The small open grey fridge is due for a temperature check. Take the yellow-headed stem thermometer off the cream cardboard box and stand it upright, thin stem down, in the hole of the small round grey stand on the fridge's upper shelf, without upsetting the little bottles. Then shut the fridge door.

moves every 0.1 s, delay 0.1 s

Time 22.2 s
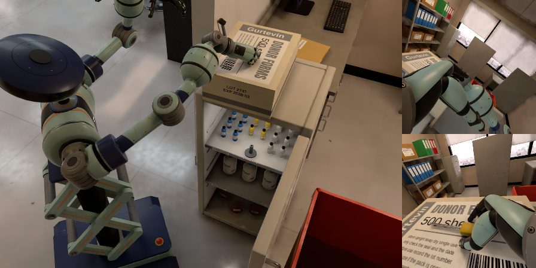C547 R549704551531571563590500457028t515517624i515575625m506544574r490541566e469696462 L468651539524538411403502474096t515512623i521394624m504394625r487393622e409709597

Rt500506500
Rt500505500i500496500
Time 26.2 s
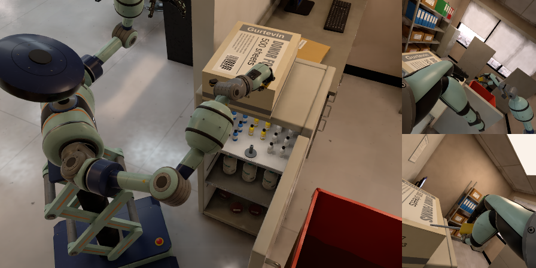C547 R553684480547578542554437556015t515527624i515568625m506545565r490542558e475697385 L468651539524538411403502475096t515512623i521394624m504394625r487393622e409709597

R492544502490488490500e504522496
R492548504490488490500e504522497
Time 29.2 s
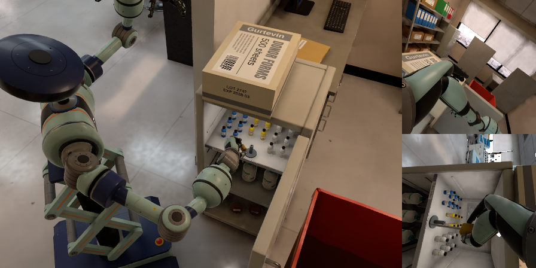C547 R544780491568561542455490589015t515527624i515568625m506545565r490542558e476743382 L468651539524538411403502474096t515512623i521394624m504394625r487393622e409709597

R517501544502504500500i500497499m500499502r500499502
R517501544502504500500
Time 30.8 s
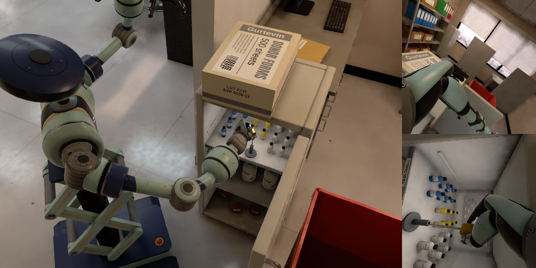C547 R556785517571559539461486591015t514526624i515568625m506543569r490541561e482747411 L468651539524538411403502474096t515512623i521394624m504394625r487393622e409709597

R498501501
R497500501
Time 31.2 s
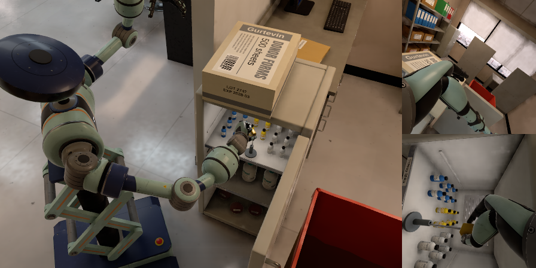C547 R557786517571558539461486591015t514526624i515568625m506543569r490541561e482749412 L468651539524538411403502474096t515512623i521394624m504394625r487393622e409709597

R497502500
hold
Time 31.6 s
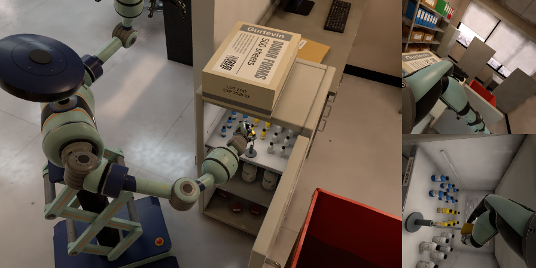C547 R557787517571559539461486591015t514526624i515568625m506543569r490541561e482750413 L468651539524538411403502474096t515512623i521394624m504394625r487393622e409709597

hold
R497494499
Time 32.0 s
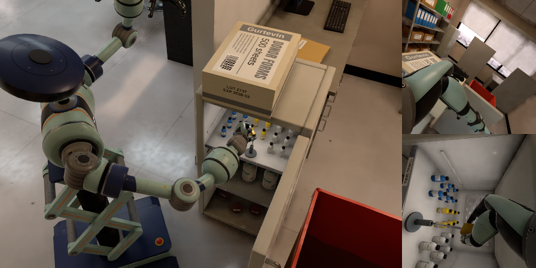C547 R557787517571559539461486591015t516526625i515568625m506543569r490541562e482749412 L468651539524538411403502474096t515512623i521394624m504394625r487393622e409709597

R496492502495500503500
R496494502493500503500
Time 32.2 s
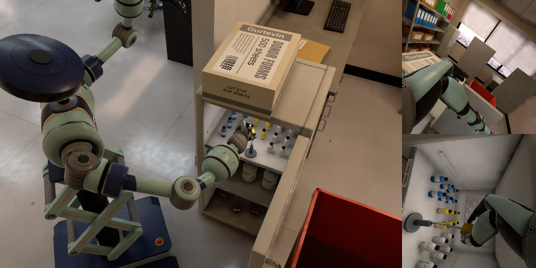C547 R556786517570561538461488591015t516526625i515568625m506543569r490541562e482748413 L468651539524538411403502474096t515512623i521394624m504394625r487393622e409709597

R495496502493500503500
hold
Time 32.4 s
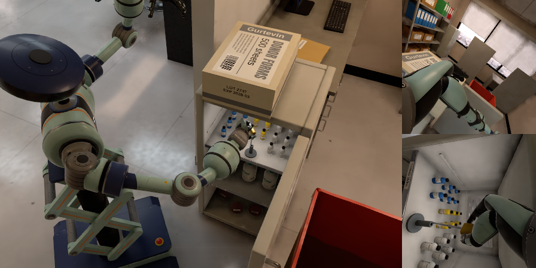C547 R556785518568564535461492592015t516526625i515568625m506543569r490541562e483745414 L468651539524538411403502474096t515512623i521394624m504394625r487393622e409709597

hold
Rt499503499
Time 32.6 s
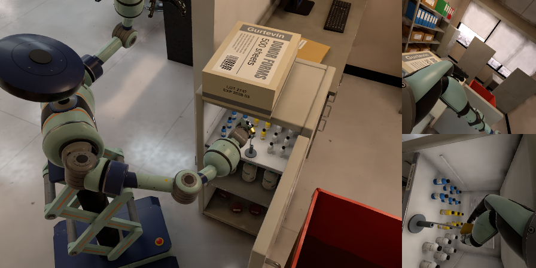C547 R556785518567566533461493592015t516526625i515568625m506543569r490541562e484743415 L468651539524538411403502474096t515512623i521394624m504394625r487393622e409709597

hold
hold
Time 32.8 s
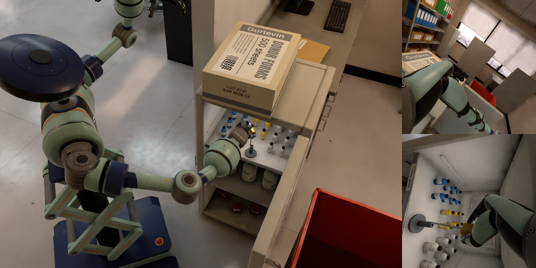C547 R556785518567566533461493592015t515526624i515568625m506543569r490541562e484743415 L468651539524538411403502474096t515512623i521394624m504394625r487393622e409709597

R499497499
R501497499
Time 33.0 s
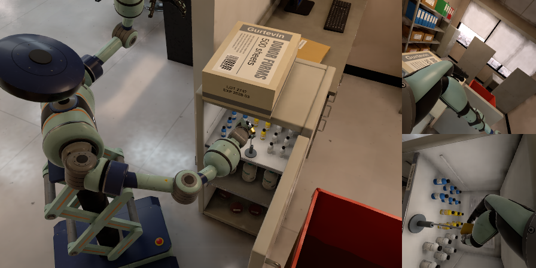C547 R556785518567566533461493592015t515526624i515568625m506543569r490541562e484743415 L468651539524538411403502474096t515512623i521394624m504394625r487393622e409709597

R502498500
R501499500
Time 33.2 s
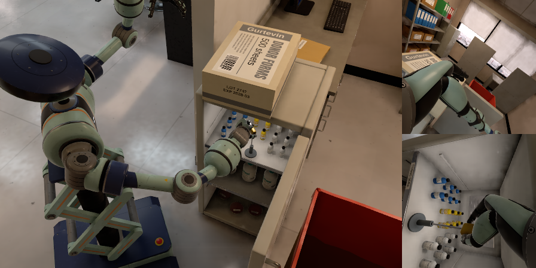C547 R557785518567566534461493592015t515526624i515568625m506543569r490541562e484743417 L468651539524538411403502474096t515512623i521394624m504394625r487393622e409709597

hold
hold
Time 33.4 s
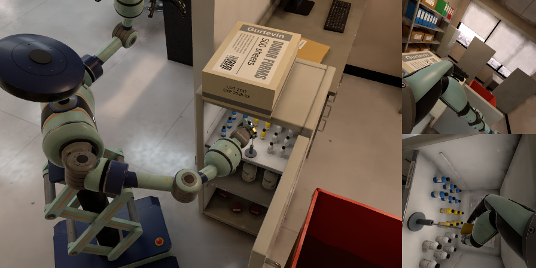C547 R558785518567566533461493592015t515526624i515568625m506543569r490541562e484744417 L468651539524538411403502474096t515512623i521394624m504394625r487393622e409709597

hold
R497498500
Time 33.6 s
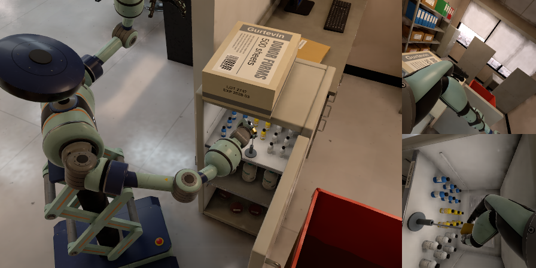C547 R558785518567566533461493592015t515526624i515568625m506543569r490541562e484744417 L468651539524538411403502474096t515512623i521394624m504394625r487393622e409709597

R496498501
R496499501
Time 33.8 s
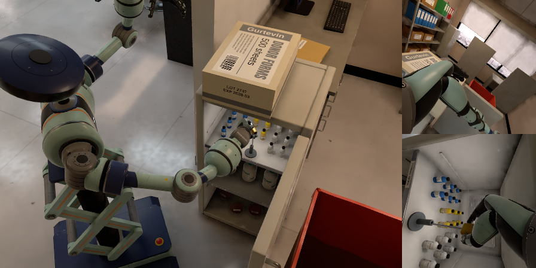C547 R558785519567566533461493592015t515526624i515568625m506543569r490541562e484744417 L468651539524538411403502474096t515512623i521394624m504394625r487393622e409709597

R496500500
hold
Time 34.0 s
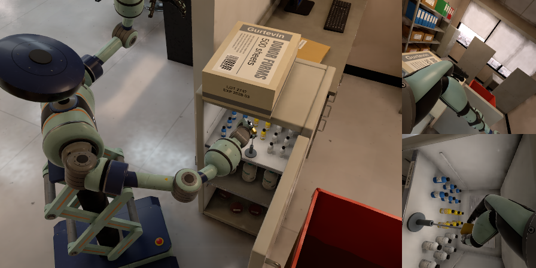C547 R558786519567566533461493592015t515526624i515568625m506543569r490541562e484744418 L468651539524538411403502474096t515512623i521394624m504394625r487393622e409709597

R497500499
R497500500
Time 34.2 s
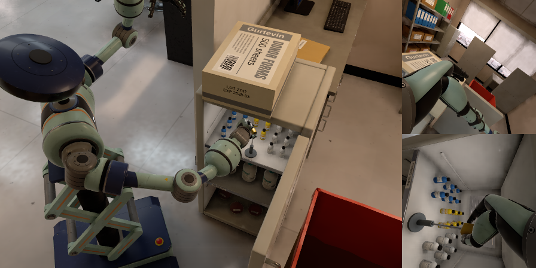C547 R557786519567566533461493592015t515526624i515568625m506543569r490541562e484744418 L468651539524538411403502474096t515512623i521394624m504394625r487393622e409709597

R497500500
R497499499
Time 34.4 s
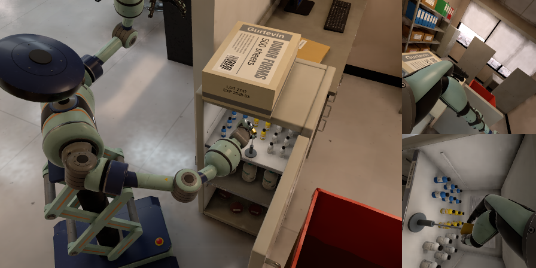C547 R558787519567566534461493592015t515526624i515568625m506543569r490541562e483745418 L468651539524538411403502474096t515512623i521394624m504394625r487393622e409709597

hold
hold
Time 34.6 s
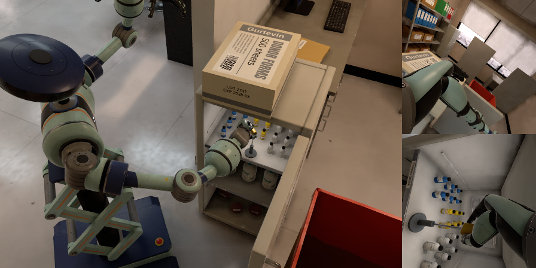C547 R558787519567566533461493592015t515526624i515568625m506543569r490541562e483745418 L468651539524538411403502474096t515512623i521394624m504394625r487393622e409709597

hold
R498501502497500501500
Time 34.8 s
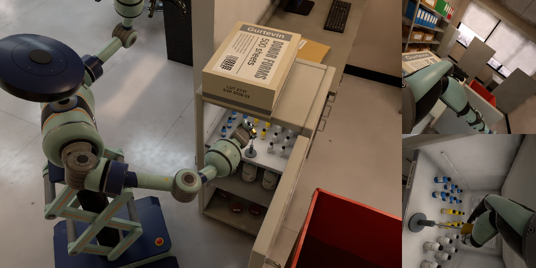C547 R558787519567566534461493592015t515526624i515568625m506543569r490541562e483745418 L468651539524538411403502474096t515512623i521394624m504394625r487393622e409709597

R499505504495500501500e499498527
R498507506494500501500
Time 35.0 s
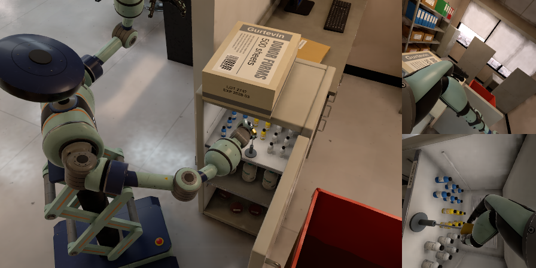C547 R558788520567567532461495592015t515526624i515568625m506543569r490541562e483744419 L468651539524538411403502474096t515512623i521394624m504394625r487393622e409709597

R499507505494501501500
R497509505494501501500
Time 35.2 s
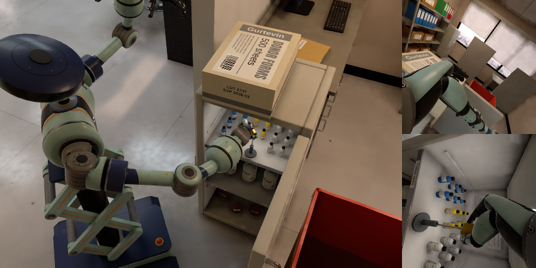C547 R558790521566569529461498592015t515526624i515568625m506543569r490541562e484743423 L468651539524538411403502474096t515512623i521394624m504394625r487393622e409709597

R497510504495500501500
R497510501496500501500
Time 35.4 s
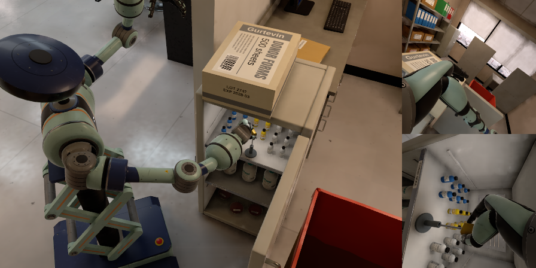C547 R558793522565571526462502592015t515526624i515568625m506543569r490541562e483742426 L468651539524538411403502474096t515512623i521394624m504394625r487393622e409709597

R496510499
R496507499
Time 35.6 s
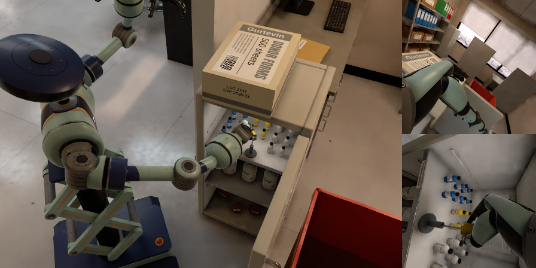C547 R559796523565572524461503592015t515526624i515568625m506543569r490541562e483743430 L468651539524538411403502474096t515512623i521394624m504394625r487393622e409709597

R496505499
R497501498
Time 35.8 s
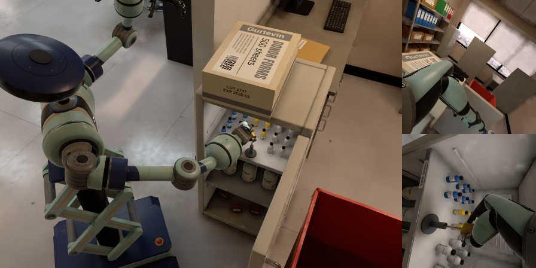C547 R559798523564572524461503592015t515526624i515568625m506543569r490541562e482745431 L468651539524538411403502474096t515512623i521394624m504394625r487393622e409709597

R496500498
hold
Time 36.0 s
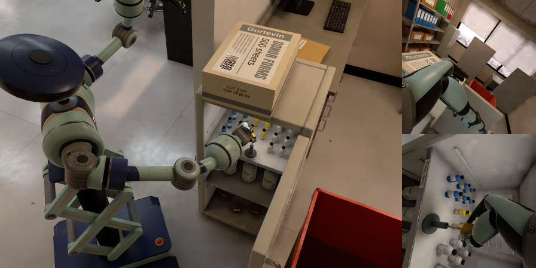C547 R559799523565572524461503592015t515526624i515568625m506543569r490541562e482745431 L468651539524538411403502474096t515512623i521394624m504394625r487393622e409709597

hold
hold
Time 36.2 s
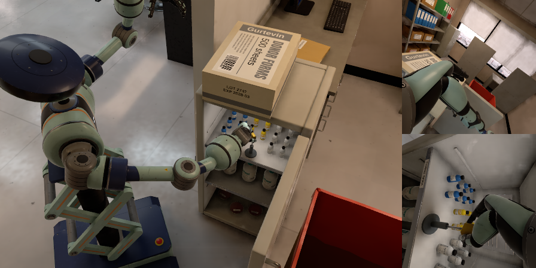C547 R559799523565572524461503592015t514526624i515568625m506543569r490541562e482745431 L468651539524538411403502474096t515512623i521394624m504394625r487393622e409709597

hold
hold
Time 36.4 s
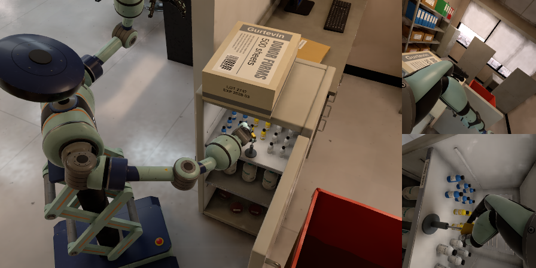C547 R559799523565572524461503592015t514526624i515568625m506543569r490541562e482745431 L468651539524538411403502474096t515512623i521394624m504394625r487393622e409709597

Rt501501500i500499500
Rt501500500i500499500
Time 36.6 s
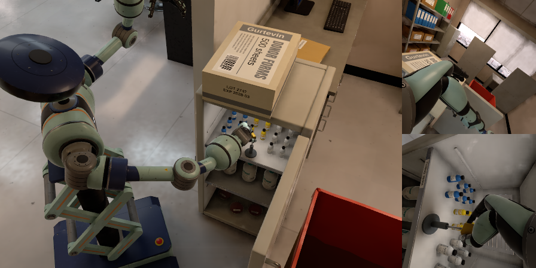C547 R559799523565572524461503592015t514526624i515568625m506543569r490541562e482745431 L468651539524538411403502474096t515512623i521394624m504394625r487393622e409709597

Rt500499500i500501500
hold
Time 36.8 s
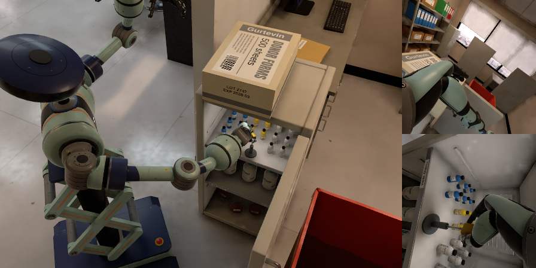C547 R559799523565572524461503592016t514525624i515569625m506543569r490541562e482745431 L468651539524538411403502474096t515512623i521394624m504394625r487393622e409709597

Rt500499500i500501500
Rt500498500i500502500
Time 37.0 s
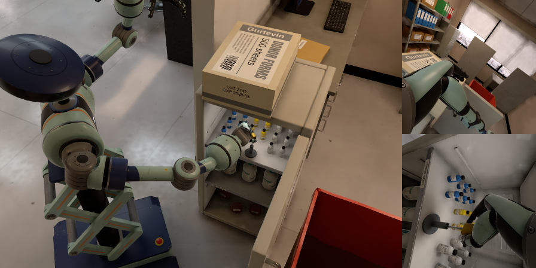C547 R559799523565572524461504592017t514525624i515569625m506543569r490541562e482746431 L468651539524538411403502474096t515512623i521394624m504394625r487393622e409709597

Rt500495500i500505500
Rt500491500i500509500m500500502r500499502
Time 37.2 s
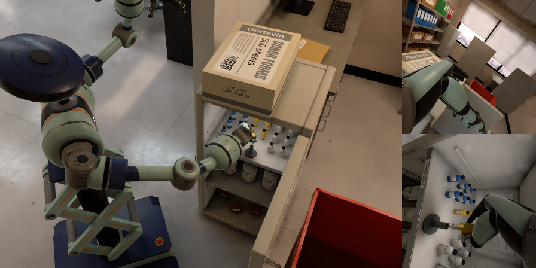C547 R559799523565572524461503592018t514524624i515571625m506543569r490541562e482746431 L468651539524538411403502474096t515512623i521394624m504394625r487393622e409709597

Rt501491500i500508500m500500504r500499503
Rm500500504r500499503
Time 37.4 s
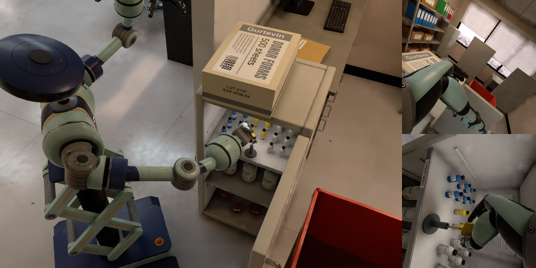C547 R559799523565572524461503592029t514517624i515578625m506543571r490540563e482746431 L468651539524538411403502474096t515512623i521394624m504394625r487393622e409709597

Ri500502500m500500503r500500502
hold
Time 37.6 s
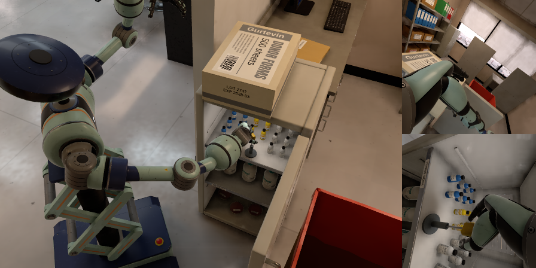C547 R559799523565572524461503592032t515514624i515579625m506543573r490540565e482746431 L468651539524538411403502474096t515512623i521394624m504394625r487393622e409709597

Rt500499500r500500501
hold
